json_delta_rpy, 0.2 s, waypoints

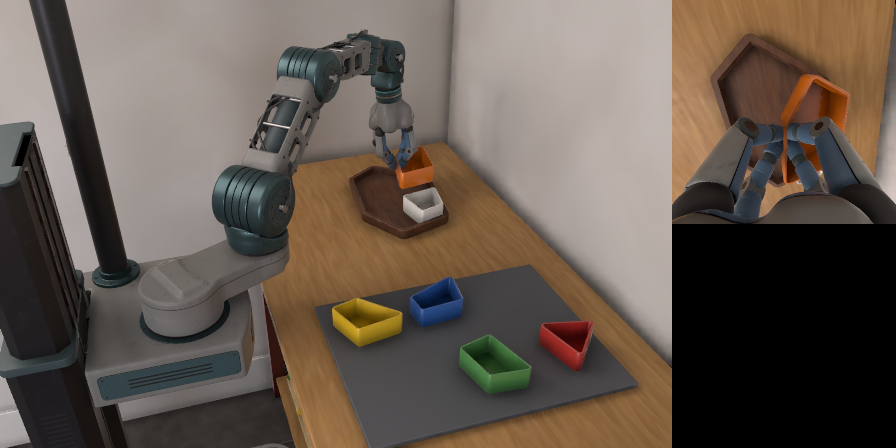R 592 408 101, 11 -2 -99, 55 -83 7, 4, tips 0 -11 155, 13 0 156, 0 13 157, -11 0 157. Base. Camera 108 -991 834, 20 83 -52, 97 -25 -4

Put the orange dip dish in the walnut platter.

{"arm": {"position": {"x": 0.0, "y": -0.2, "z": 1.1}, "rotation": {"roll": 0.1, "pitch": -0.4, "yaw": 0.3}, "grip": 0.00, "thumb": {"thumb_x": 0.0, "thumb_y": 22.0, "thumb_z": -15.0}, "index": {"index_x": -37.0, "index_y": 1.0, "index_z": -29.0}, "middle": {"middle_x": 0.0, "middle_y": -37.6, "middle_z": -30.1}, "ring": {"ring_x": 37.0, "ring_y": 1.0, "ring_z": -31.8}}, "base": {"forward": 0.1, "left": 0.0, "turn_left": 0.0}}
